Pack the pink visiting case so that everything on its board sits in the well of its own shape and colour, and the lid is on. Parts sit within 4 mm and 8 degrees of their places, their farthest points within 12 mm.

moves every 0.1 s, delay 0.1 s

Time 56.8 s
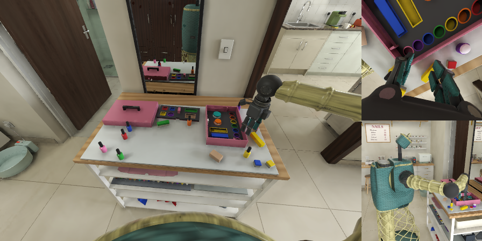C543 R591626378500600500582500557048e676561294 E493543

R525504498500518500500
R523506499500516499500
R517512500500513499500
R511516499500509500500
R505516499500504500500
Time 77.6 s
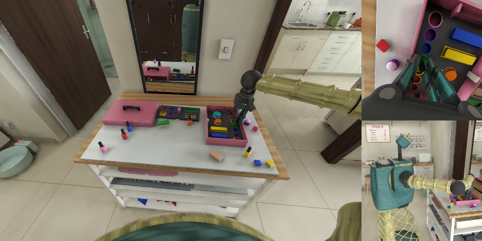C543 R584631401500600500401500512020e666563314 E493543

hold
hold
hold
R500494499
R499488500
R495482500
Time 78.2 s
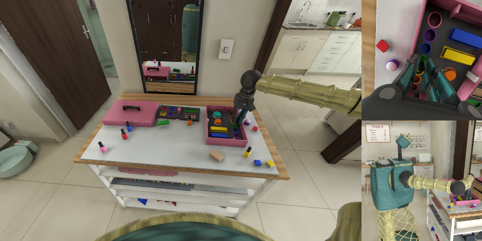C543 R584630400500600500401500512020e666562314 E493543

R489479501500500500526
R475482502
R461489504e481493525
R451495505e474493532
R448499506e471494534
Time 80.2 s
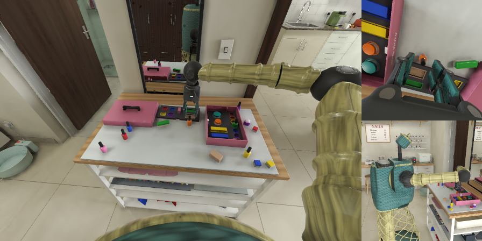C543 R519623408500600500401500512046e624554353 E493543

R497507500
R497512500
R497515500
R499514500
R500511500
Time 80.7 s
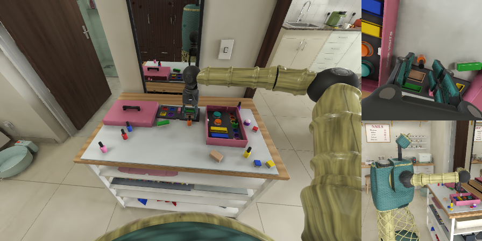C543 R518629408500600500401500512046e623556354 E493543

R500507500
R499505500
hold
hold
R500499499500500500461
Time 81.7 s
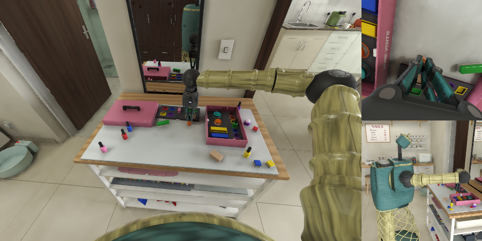C543 R518632408500600500401500512009e623557354 E493543

R500500500500500500497
hold
hold
hold
hold
R500495500
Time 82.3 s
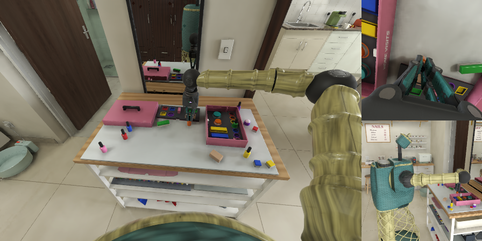C543 R518632408500600500401500512009e623557354 E493543

R501488500
R505478501
R511471501
R523468504e516490488
R534471505e522493484
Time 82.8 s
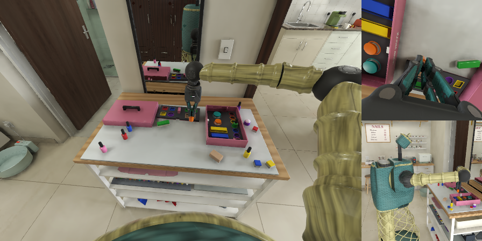C543 R522622409500600500401500512009e625554352 E493543

R543478507e528496480
R547485507e530500478
R549491508
R550495508
R549497508
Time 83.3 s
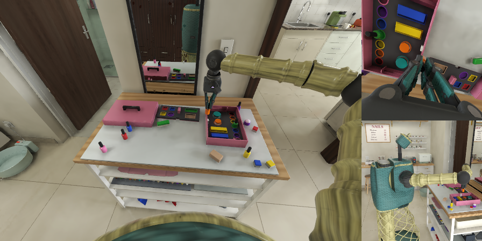C543 R546613413499600500401499512009e640552341 E493543

R549500507
R550503508
R549506508e521509480
R545511507e519513482
R540516506
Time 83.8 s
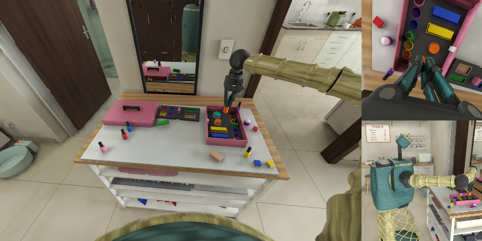C543 R573615416499600500401499512009e653555329 E493543

R530519505
R518520503
R508516501
R502511500
hold
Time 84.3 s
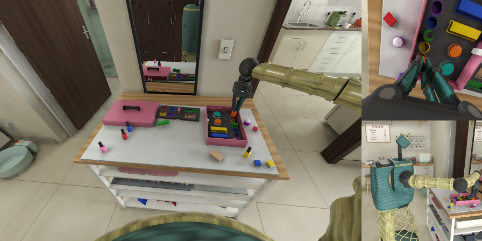C543 R585625418500600500401500512009e658560323 E493543

hold
R499499500
hold
hold
R500501499
R500504499
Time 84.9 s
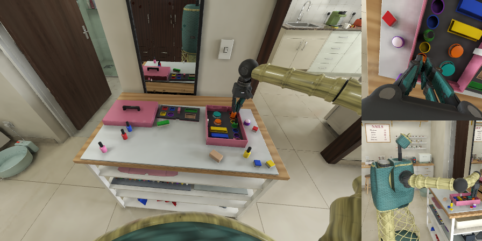C543 R585626418500600500401500512009e658560324 E493543

R500505500
R499505500
R499505500
R499505499
R499504499
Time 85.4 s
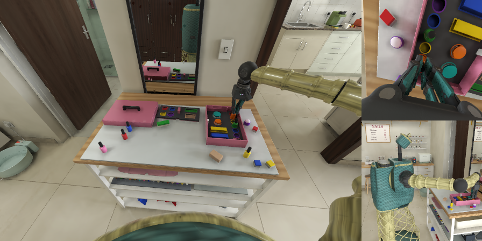C543 R586629418500600500401500512009e658561324 E493543

R499505500
R499505500
R500504499
R500502499
hold
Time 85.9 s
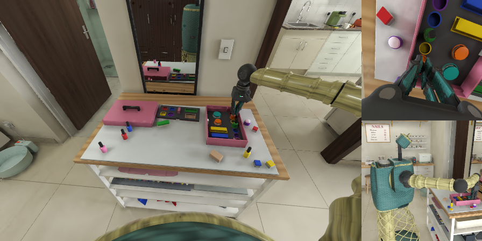C543 R586631418500600500401500512009e658562324 E493543

hold
R500500500500500500511
hold
R499499499
hold
hold
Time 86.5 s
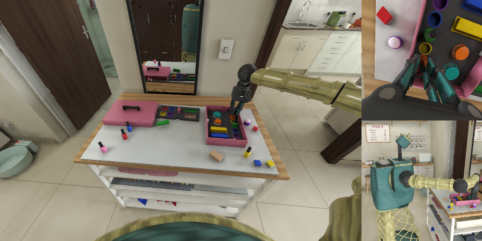C543 R585631418500600500401500512020e658562324 E493543

hold
R500500500
hold
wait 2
R499494500
R499488499
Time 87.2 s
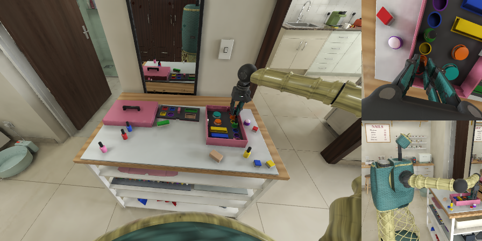C543 R586631418500600500401500512020e659562324 E493543

R499481496
R499478490500500500526
R499482476
R499489461
R499494452e520507473
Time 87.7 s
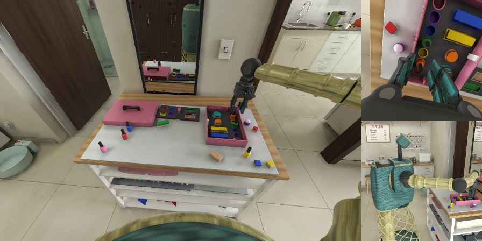C543 R585622411500600500401500512046e661559320 E493543

R498497449
R498501447
R498500446
R498500446
R498500447
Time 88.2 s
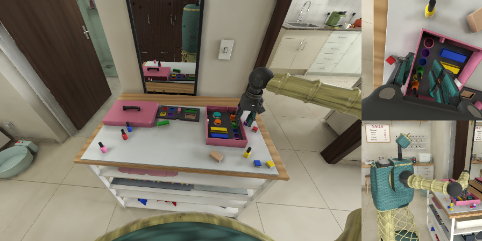C543 R584621383500600501401500512046e672563304 E493543

R498500449
R499500451
R499502458
R498504468
R498506480
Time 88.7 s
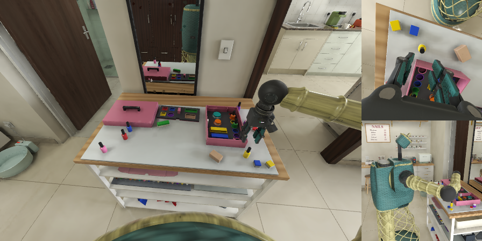C543 R583622358500600501401499512046e679566288 E493543

R499506490
R500504496
hold
hold
hold
R501502498500499499500
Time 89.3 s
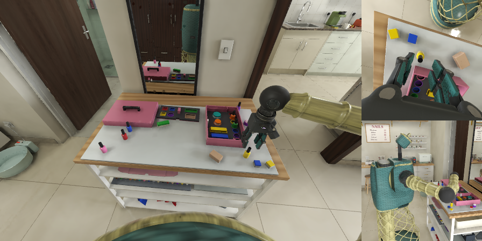C543 R583624354499600500401499512046e680568284 E493543

R502506495
R502511495
R502515496
R501515498
R500512499
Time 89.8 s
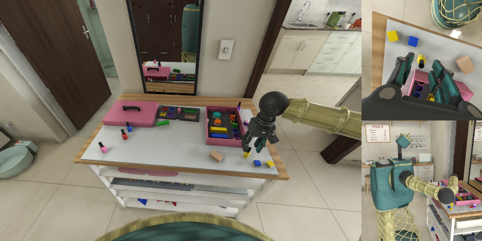C543 R584629352500600500401500511046e681569282 E493543

R499508500
R499505500
hold
hold
R499499500500500500461
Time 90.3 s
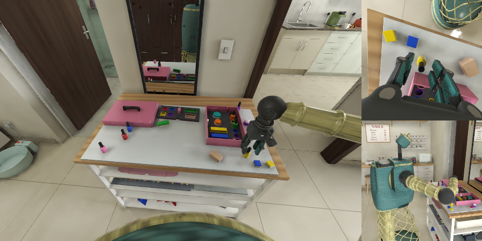C543 R584633352500600500401500511046e681570282 E493543

hold
hold
hold
hold
hold
R500494500500500500497
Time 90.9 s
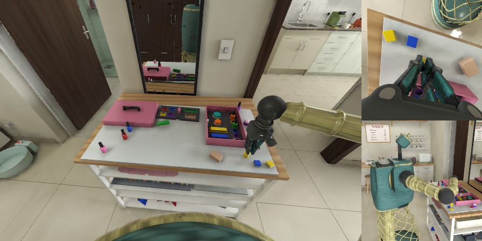C543 R584633352500600500401500511009e681570283 E493543

R500486500e500500499
R499475504e499499503
R499466509
R499461521
R499461532
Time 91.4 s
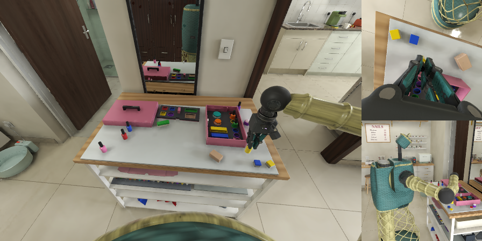C543 R584622354500600500401500511009e681568284 E493543

R499469543
R499480549
R499489553
R499495555
R499499555e481494534
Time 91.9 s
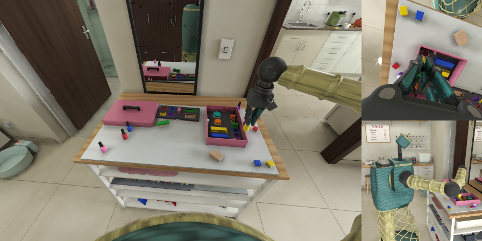C543 R584608377500600500401500511009e674560299 E493543

R499502554
R499505550
R499509544
R499517530
R499526516
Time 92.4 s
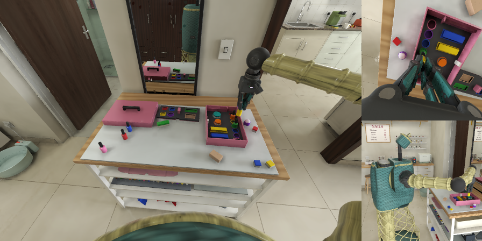C543 R584610405500600499401500511009e664557316 E493543

R500531505
R500530501
R500523499
R500514499
R500506499
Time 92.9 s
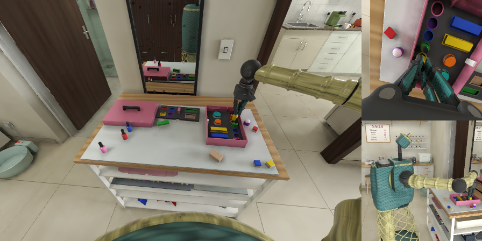C543 R584624409500600500401500511009e662560319 E493543

hold
hold
hold
R499501500
R499503500
R499504500
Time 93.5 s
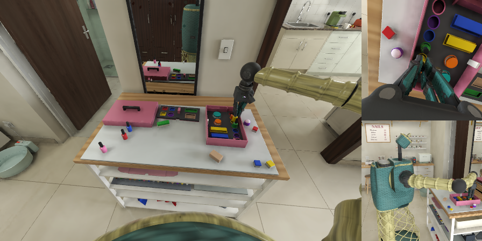C543 R585626409500600500401500511009e662561319 E493543

R499505499
R499505499
R499505500
R499504500
R499504500e500506501
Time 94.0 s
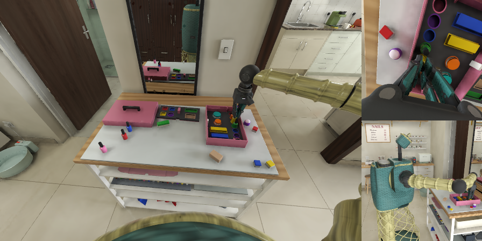C543 R584629409500600500401500511009e662562319 E493543

R500505500e500506501
R500505500
R499504499
R499502499
hold
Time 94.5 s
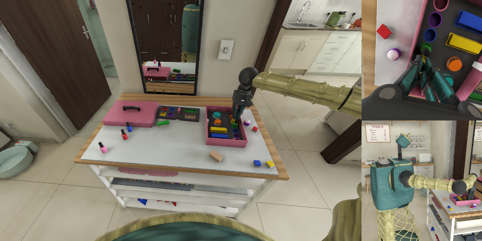C543 R584631409500600500401500511009e662564319 E493543

hold
R499501499500500500511
R499500499
R499499500
hold
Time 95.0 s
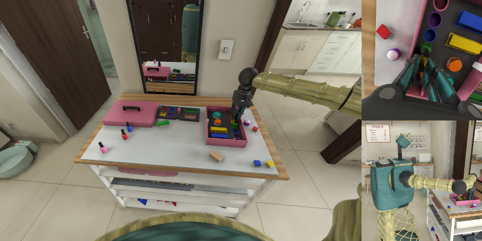C543 R584631409500600500401500511020e662564319 E493543

hold
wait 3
R500493499
R499487499
R494481499
R486479499499500500526
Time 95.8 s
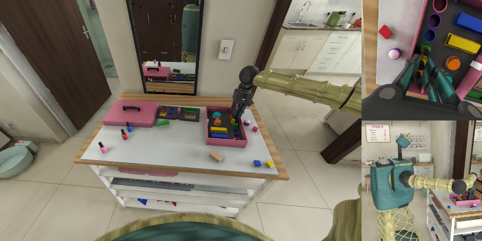C543 R584629409500600501401500511020e662563319 E493543

R471483498
R457490496
R448496495
R445498495e474496528
R444499495
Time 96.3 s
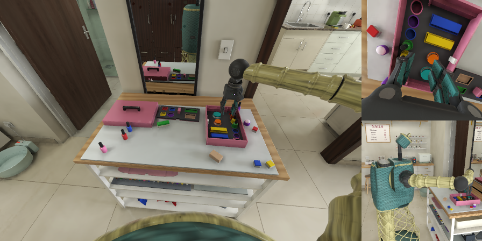C543 R567622408500600500401500511046e655558327 E493543

R445500494
R445500495
R444500495e466495528
R444500495e465497527
R445500495e463496526
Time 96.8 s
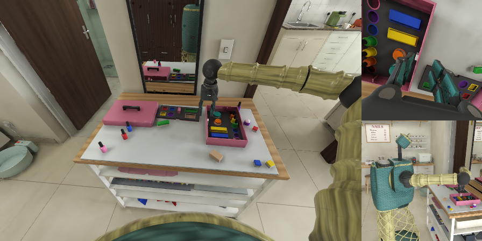C543 R537621406500600500401500511046e638554343 E493543

R445499494e461496525
R445499494e460497524
R445500495501500500500e458497523
R445500495e457497521
R445500495e454498520
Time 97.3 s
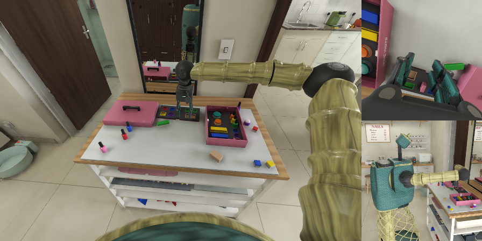C543 R507621404501600500401501511046e616552357 E493543

R445500495e454498518
R445500495e453498516
R445500495e452498514
R445500495e452499512
R445499494e449502511
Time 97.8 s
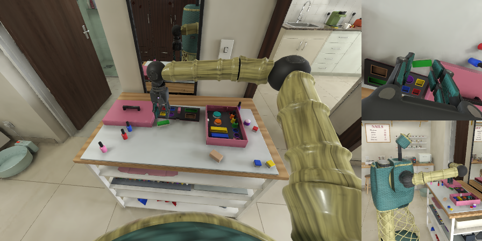C543 R477621401501600500401501511046e590551367 E493543

R445500494e451501508
R445500495e449501506
R446500495
R448500495
R456501496
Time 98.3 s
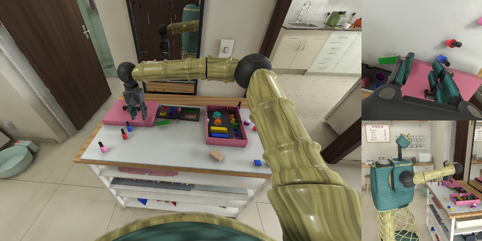C543 R447621399501600500401501511046e562551371 E493543

R466503497
R479506498
R490507499
R497504500
hold
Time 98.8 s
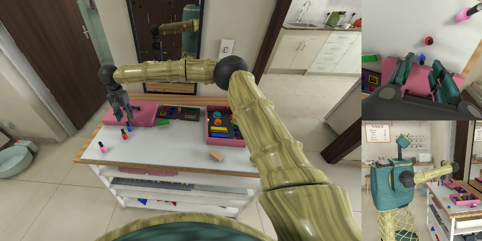C543 R431623398501600500401501511046e547553371 E493543

hold
R500503500
R501507500
R501512499
R500515499
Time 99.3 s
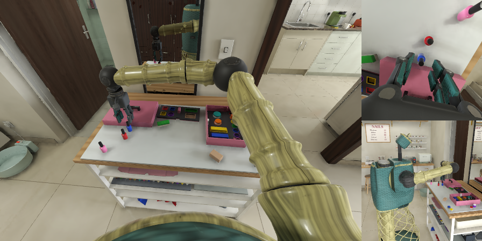C543 R431625398500600500401500511046e547554371 E493543

R500515499
R500512500
R500508500
R500504500
hold
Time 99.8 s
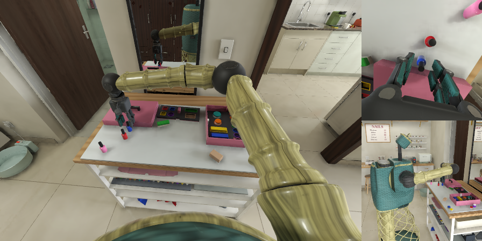C543 R431632398500600500401500511046e547557372 E493543

R500500500500500500461
hold
hold
hold
hold
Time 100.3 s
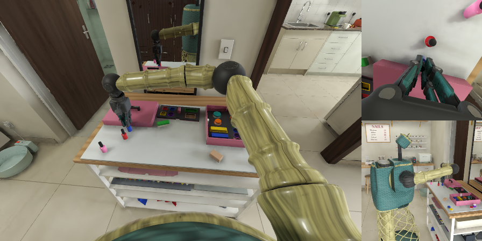C543 R431632398500600500401500511009e547557372 E493543

hold
R500500499500500500497
hold
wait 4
R500494500
R502487500
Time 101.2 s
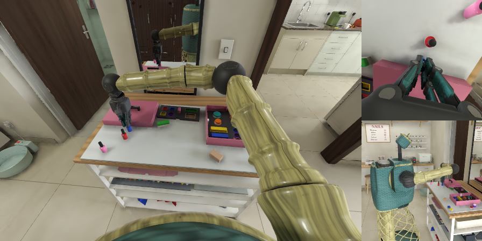C543 R431632398500600500401500511009e547557372 E493543

R510476500
R520469499
R534469499
R544474498
R551481499e551492497
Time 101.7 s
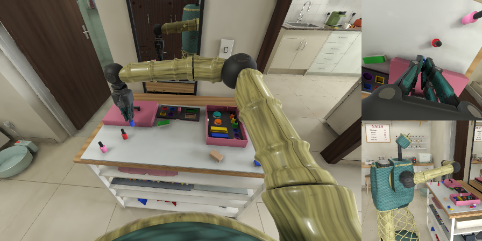C543 R440620397500600500401500511009e556550371 E493543

R554486499
R556492499
R556495498
R556498498
R556499499
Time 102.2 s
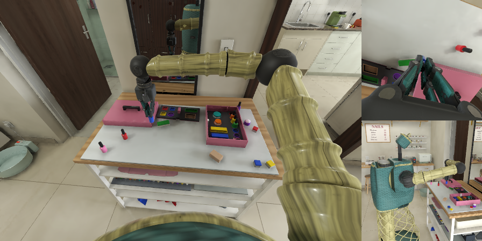C543 R468613396500600501401500511009e585546367 E493543

R556500499e551505485
R556501498
R556501498
R556500499
R556500498
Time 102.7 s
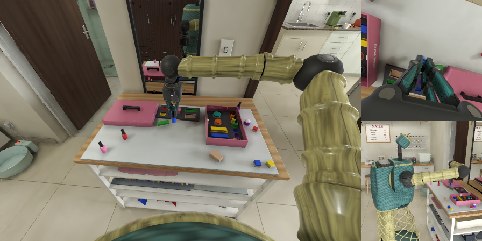C543 R499613395500600501401500511009e612548358 E493543

R556500498e547508474
R555499499
R555500499
R555500498
R555499498
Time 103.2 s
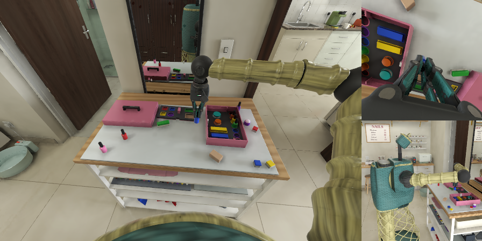C543 R529613394500600500401500511009e637551343 E493543

R555499498e537510467
R555500499
R555502499
R554504498
R552508498
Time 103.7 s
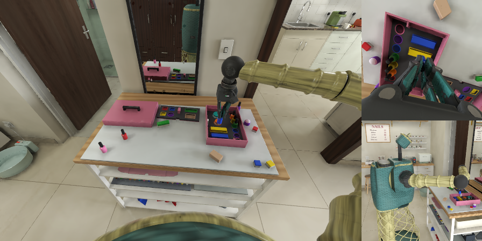C543 R559614392500600500401500511009e657556324 E493543

R548513498
R535520499e517514477
R522523499e510515487
R510519500e505509494
R502512500500500500500
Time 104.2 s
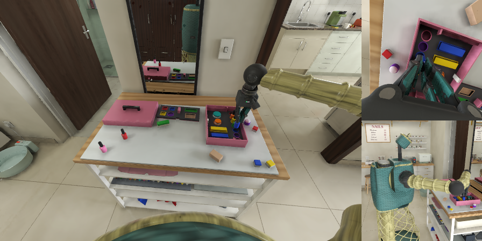C543 R582622391500600500401500511009e668562309 E493543

R499506499
hold
hold
hold
R499501500
